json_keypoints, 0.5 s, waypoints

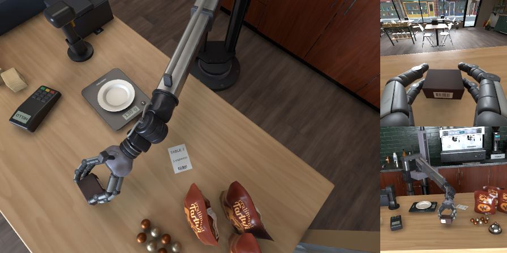R 1214 -597 74, 58 -74 -34, -79 -62 0, 57, tips 19 -37 146, 18 36 146, -18 43 147, -18 -43 147. Camera 1324 -339 746, -40 5 -92, 5 100 3
{"arm": {"points": [1144.6, -508.0, 114.5, 1244.7, -572.9, 74.0, 1184.2, -620.5, 73.9], "thumb": [18.5, -36.6, 146.3], "index": [18.4, 36.4, 146.2], "middle": [-18.4, 42.8, 147.2], "ring": [-18.4, -43.2, 147.0]}}

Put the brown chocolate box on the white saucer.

{"arm": {"points": [1144.7, -508.1, 133.8, 1245.0, -572.8, 93.2, 1184.1, -620.7, 93.1], "thumb": [18.5, -36.0, 146.4], "index": [18.4, 36.8, 146.2], "middle": [-18.4, 16.9, 142.5], "ring": [-18.4, -16.6, 142.4]}}
